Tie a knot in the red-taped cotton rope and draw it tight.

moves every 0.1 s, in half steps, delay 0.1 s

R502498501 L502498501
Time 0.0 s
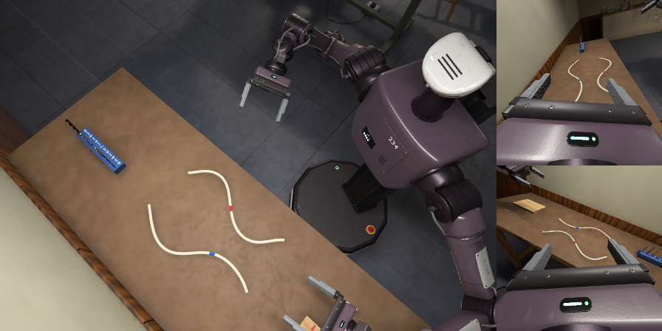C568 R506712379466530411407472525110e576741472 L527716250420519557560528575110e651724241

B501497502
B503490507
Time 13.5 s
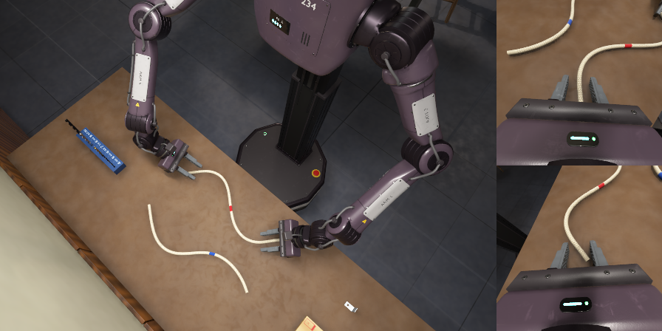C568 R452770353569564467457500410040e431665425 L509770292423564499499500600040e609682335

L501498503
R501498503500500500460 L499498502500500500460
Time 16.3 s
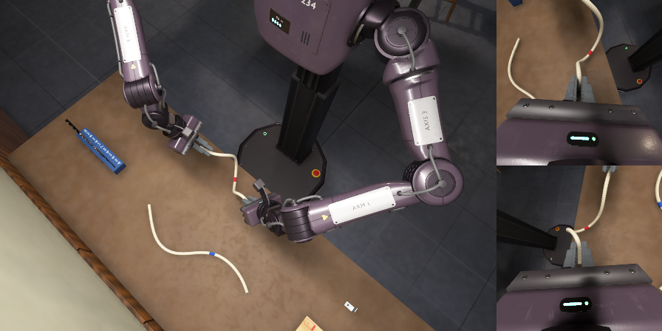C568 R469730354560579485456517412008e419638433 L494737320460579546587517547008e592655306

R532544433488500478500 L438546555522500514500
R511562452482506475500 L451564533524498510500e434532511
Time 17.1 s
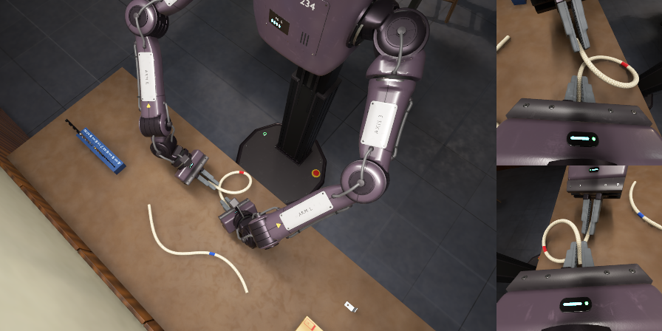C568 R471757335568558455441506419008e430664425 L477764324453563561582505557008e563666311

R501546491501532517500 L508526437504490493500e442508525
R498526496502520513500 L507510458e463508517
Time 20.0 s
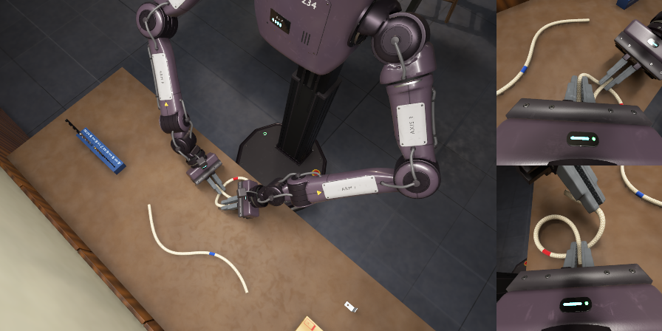C568 R475767335553564444427500431008e434672431 L477757320424565495494500600008e595672317

R501508503502506501500 L498504518500464504500
R501508503502506501500 L498506518500464504500
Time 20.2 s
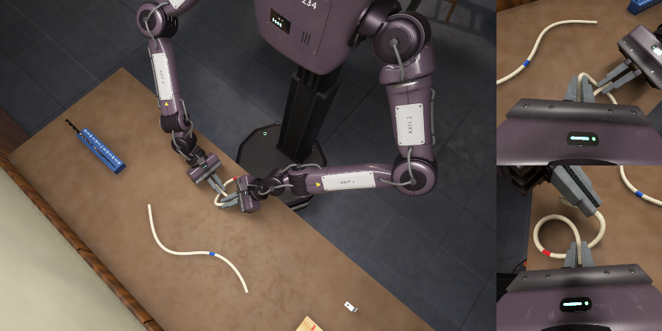C568 R475767335552564444427500432008e434672432 L477757322424564485480500598008e595675320

R501508503502508501500 L499506521496464507500
R501508503502510501500 L501506522495466509500
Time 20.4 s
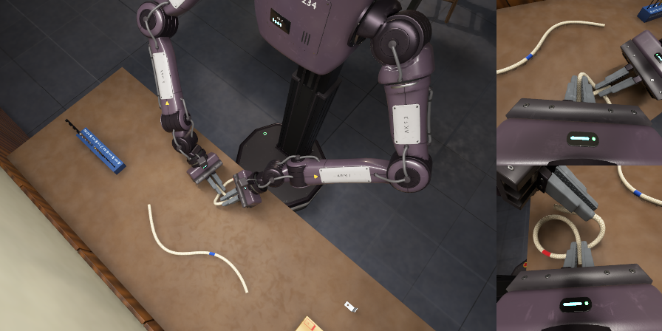C568 R475767335551564442425500434008e434672432 L477758323426563474467500594008e594679323

R501508503500514500500 L502512523492470514500
R501508503500516500500 L503514521488476519500
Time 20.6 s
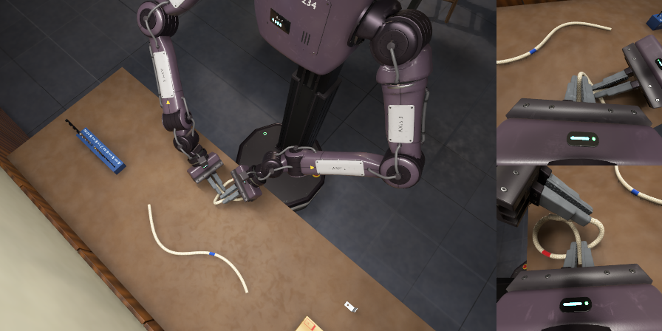C568 R475767335549564441423500437008e434673434 L477759325429560464455500589008e592684327

R501506503497516498500 L506514520484484526500
R501506503493516496500 L507512516480492528500
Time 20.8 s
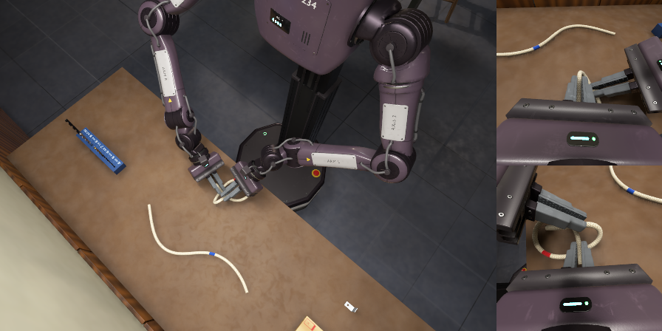C568 R475767335546563437419500441008e434674436 L477760327429553454446500584008e590689333

R502506504489520491500 L505506510483500524500
R501506506485524486500 L505500508487506518500
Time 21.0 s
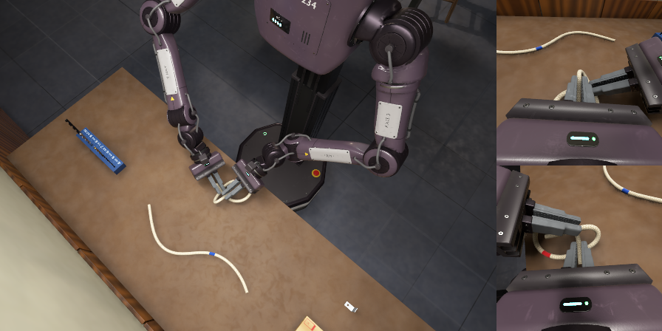C568 R474767335543561433416500446008e435675438 L478762329425542449443500582008e587692338

R501506506484524481500 L503500507491510511500
R502506508483520478500 L502498504495516509500
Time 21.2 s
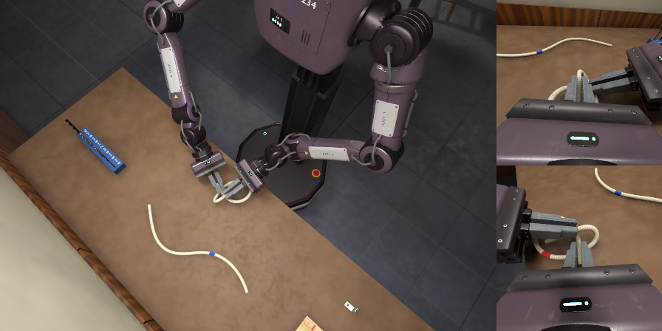C568 R474767335539554426411501454008e437678442 L478762330422534448445500583008e586694340

R504508509481518477500 L502494501497520505500
R504508509483516478500 L502494501499520502500
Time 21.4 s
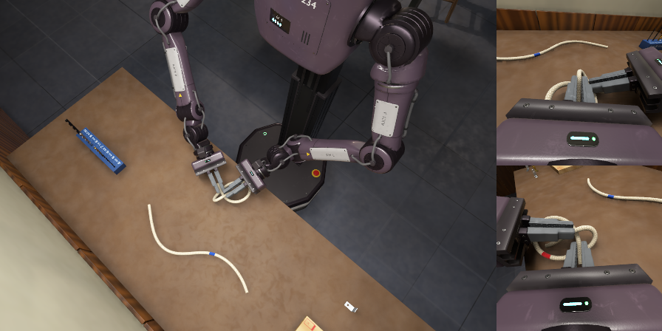C568 R474767335538545419408506461008e440682445 L478762330418531451449500586008e587693339

R504508509491510485500 L502496501500514500500
hold
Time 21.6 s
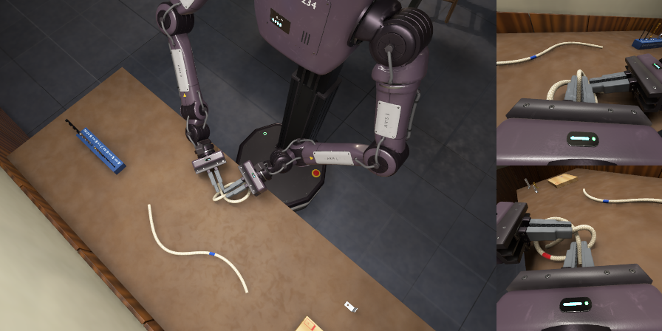C568 R474767335536536414407511466008e443685447 L478761330414530458456501590008e588691336

L501500503
hold
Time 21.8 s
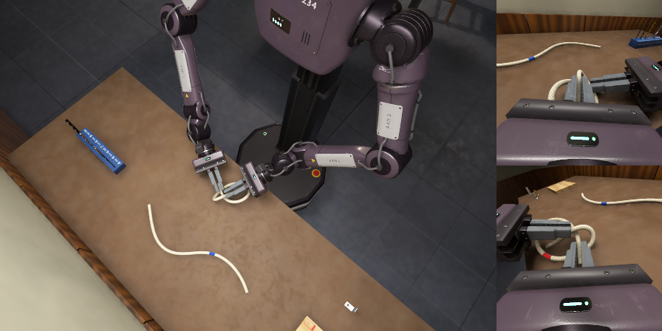C568 R474767335535533412406513467008e444686448 L479761330413530460458501591008e589690335

hold
hold
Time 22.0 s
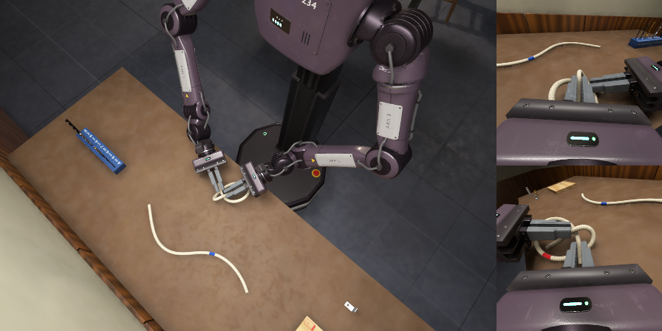C568 R474767335535533412406513467008e444686448 L478761330413530460458501591008e589690335

hold
L500500500
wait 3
L501498506500516500500
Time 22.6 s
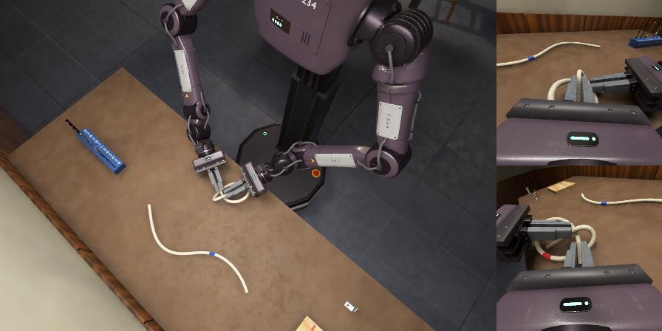C568 R474767335535533412406513467008e444686448 L478761330413530460458501591008e589691335

L504498509502532501500
L506500509502538501500
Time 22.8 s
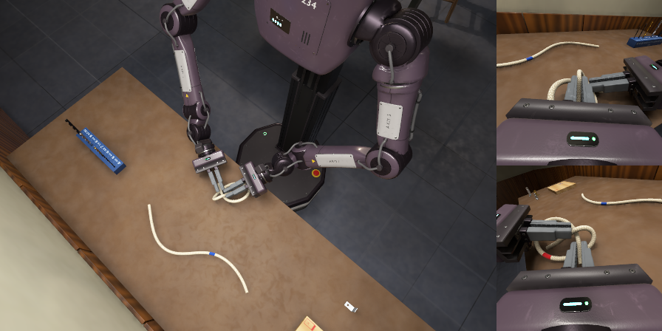C568 R474767335535533412406513467008e444686448 L478761331412530464462501593008e589689334

L507500507501538498500
L507500507499538497500
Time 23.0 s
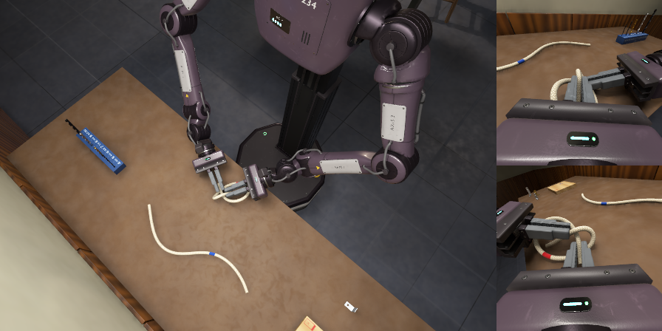C568 R474767335535533412406513467008e444686448 L479761331407530477475500597008e591686329

L507498507501538498500
L509500505501538498500
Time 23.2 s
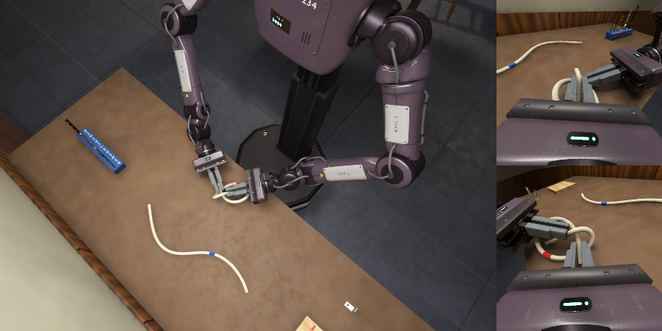C568 R474767335535533412406513467008e444686448 L480761332405531490490500599008e592682325

L511502502499538497500
L513502501499538497500
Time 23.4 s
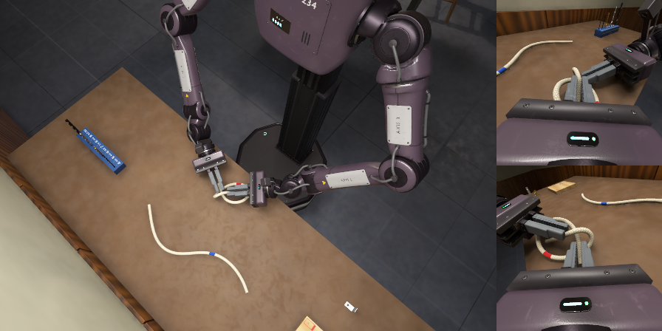C568 R474767335535533412406513467008e444686448 L481761333405531504504500600008e592679322

L518504497499536494500
L525506487498528492500
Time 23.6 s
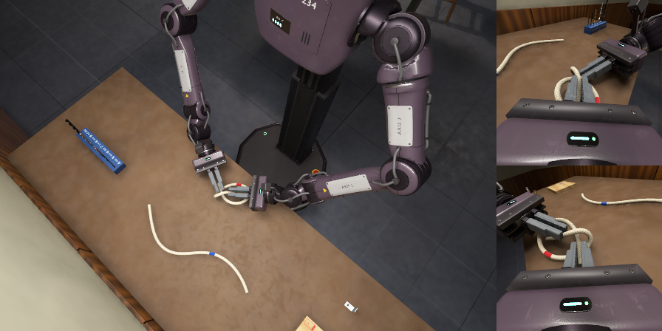C568 R474767335535533412406513467008e444686448 L482762332407532517518500598008e590676319

L530508481496520491500
L538510481496514488500
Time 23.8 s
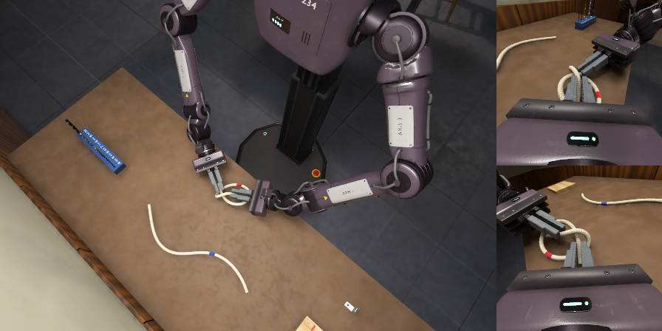C568 R474767335535533412406513467008e444686448 L484762331410535527529500596008e590673316

L537506483496508488500
L524502491
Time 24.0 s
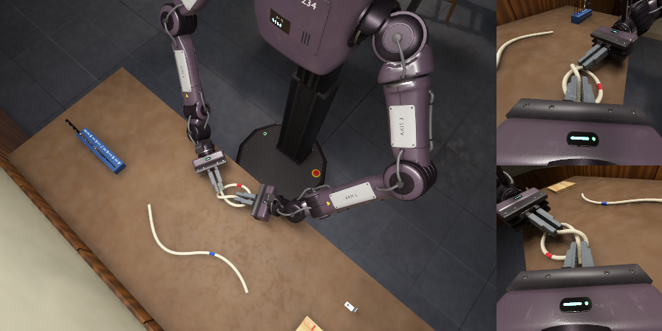C568 R474767335535533412406513467008e444686448 L488763329413539531534500594008e590670314

hold
hold
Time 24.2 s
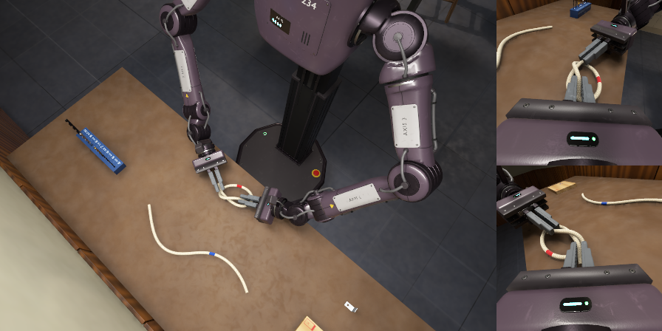C568 R474767335535533412406513467008e444686448 L491764327415542532535500594008e591668313

hold
L502500501500500500514
L502500501500500500511
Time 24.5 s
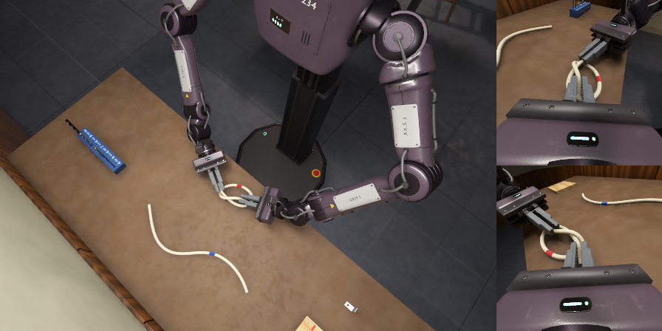C568 R474767335535533412406513467008e444686448 L491764327415542532535500594008e591669313

hold
hold
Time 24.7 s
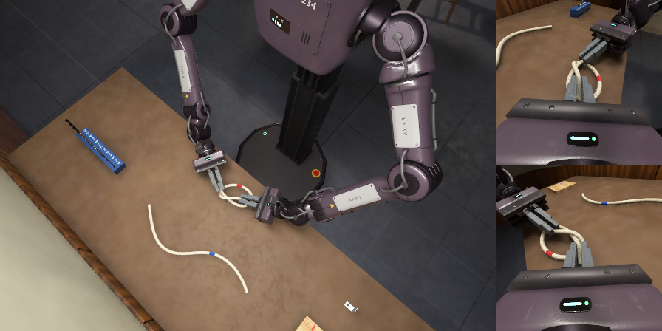C568 R474767335535533412406513467008e444686448 L491764327415542532535500594008e591669313

hold
hold
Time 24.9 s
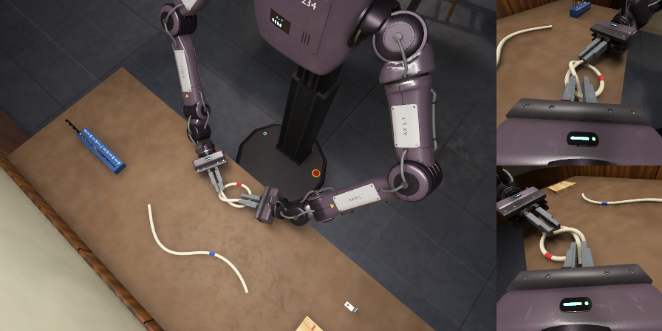C568 R474767335535533412406513467008e444686448 L491764327415542532535500594020e591669313

hold
hold
L506490499498500496500e497484489
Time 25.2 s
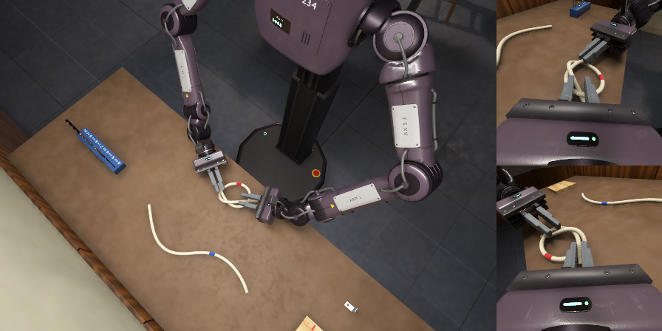C568 R474767335535533412406513467008e444686448 L491764327415542532535500594019e591669313

L515476495495502490500
L521466492495502485500
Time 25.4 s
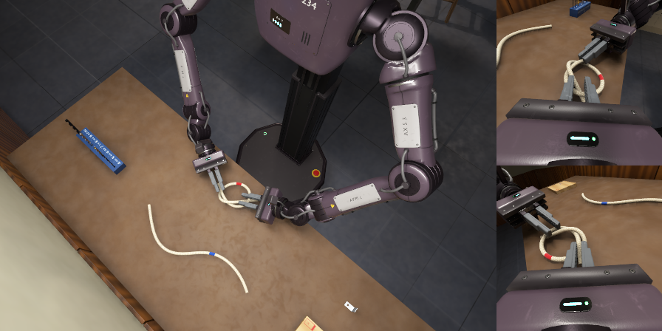C568 R474767335535533412406513467008e444686448 L492763327416543532535500593019e591667312

L523462493493502484500
L533476492494500487511
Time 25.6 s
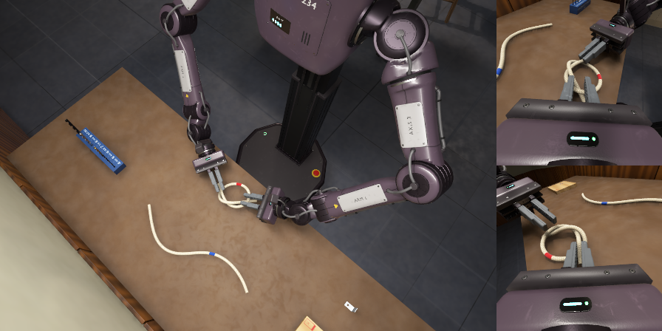C568 R474767335535533412406513467008e444686448 L494760326418548532536500593019e594662310

L550504496496494488500
L561524496496492491500
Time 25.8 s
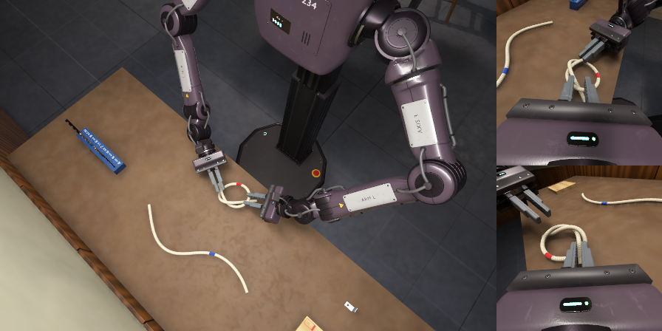C568 R474767335535533412406513467008e444686448 L497757325421553530536500593019e597657309

L563526497498492492500
L549520497499494494500
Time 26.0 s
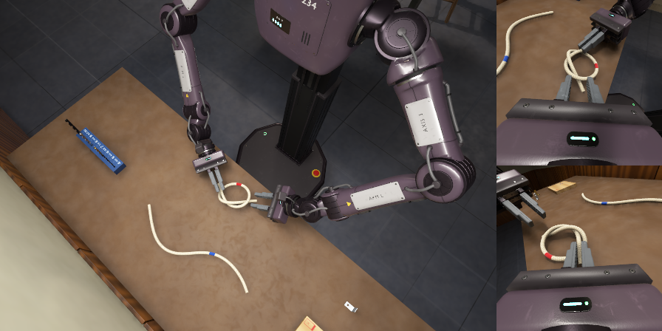C568 R474767335535533412406513467008e444686448 L504759324422557527533500594030e601656309

L522508499499496497500
L504502500
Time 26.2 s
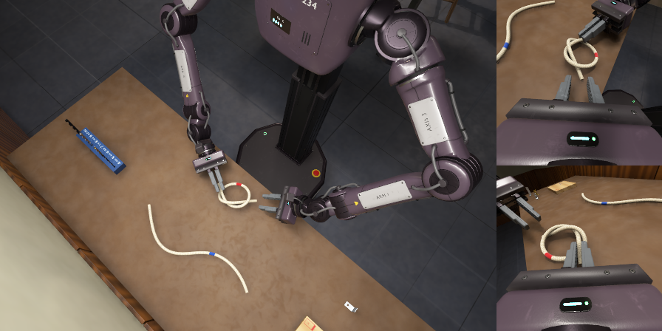C568 R474767335535533412406513467008e444686448 L510762324423559525531500595030e604655310

hold
hold
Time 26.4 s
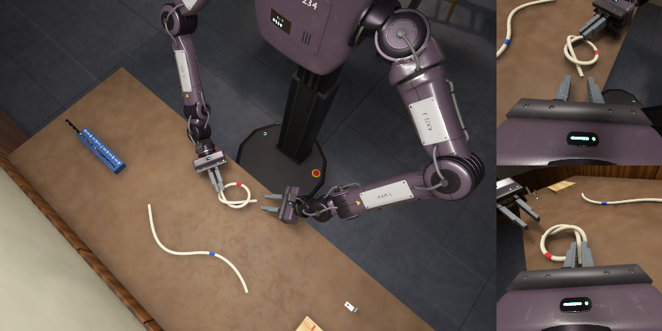C568 R474767335535533412406513467008e444686448 L511762324423559524530500595030e604655310

hold
L491510511499488497497
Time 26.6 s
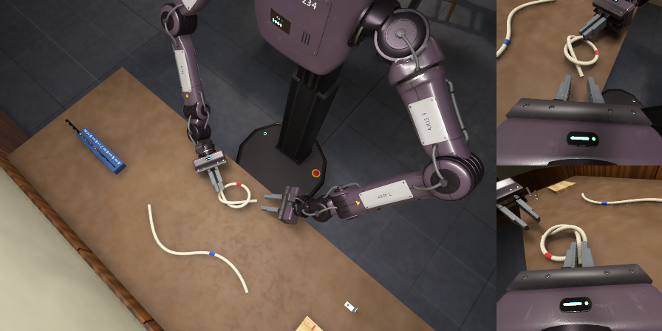C568 R474767335535533412406513467008e444686448 L511762324423559524530500595030e604655310

L481522519498476496500
L479524522498478496500
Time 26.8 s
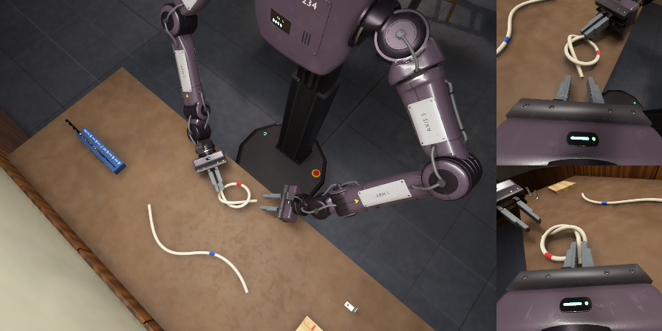C568 R474767335535533412406513467008e444686448 L509764325422560519524500597030e604656311

L481520516498486496500
L481516507
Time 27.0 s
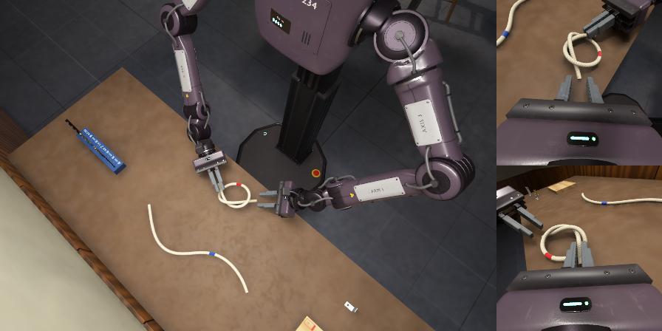C568 R474767335535533412406513467008e444686448 L507766327422561513517500599027e602659312

L481510505
L479504503
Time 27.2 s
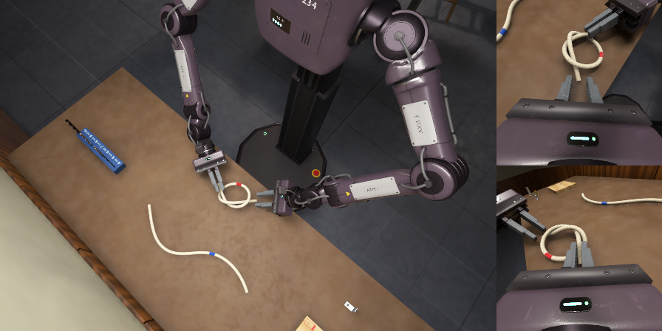C568 R474767335535533412406513467008e444686448 L505768327422562512515501599027e601662312

L481502505
L479500503
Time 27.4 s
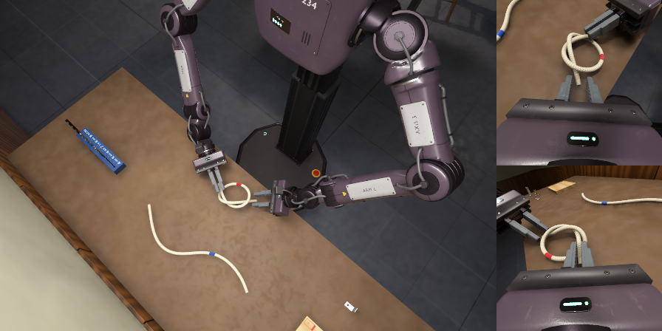C568 R474767335535533412406513467008e444686448 L503769328422562512515500599027e599663312

L480498506
L488500504
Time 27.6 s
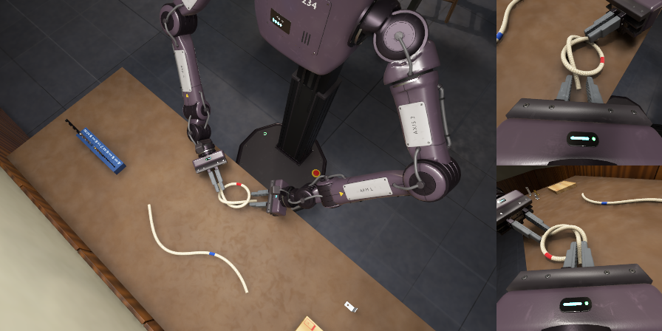C568 R474767335535533412406513467008e444686448 L500769328422562512515501599027e598664312

L496502502
hold
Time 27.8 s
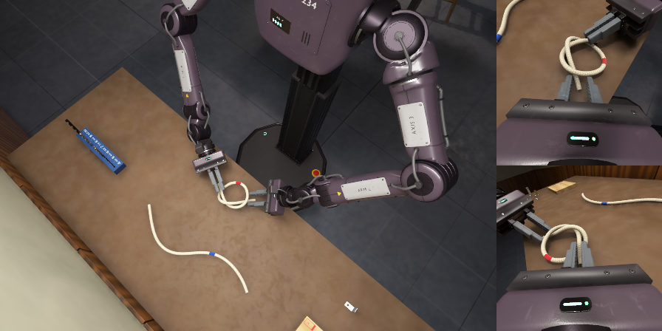C568 R474767335535533412406513467008e444686448 L499769328422562512515501599027e597664312

hold
L500500500500500500473
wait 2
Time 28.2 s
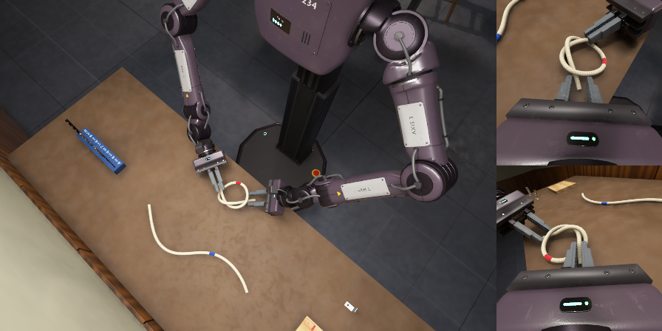C568 R474767335535533412406513467008e444686448 L499769328422562512515500599027e596664312

hold
hold
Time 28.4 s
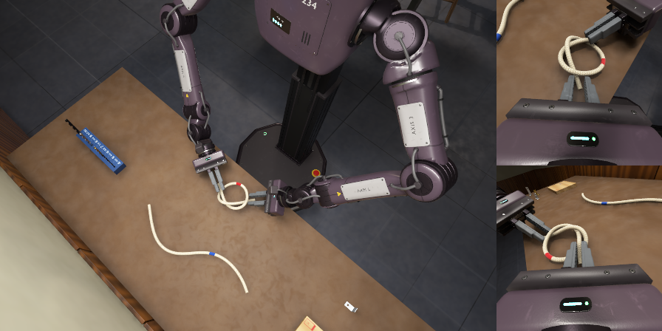C568 R474767335535533412406513467008e444686448 L499769328422562512515500599012e596664312

hold
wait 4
R502498508510492511500 L503492492501508498500
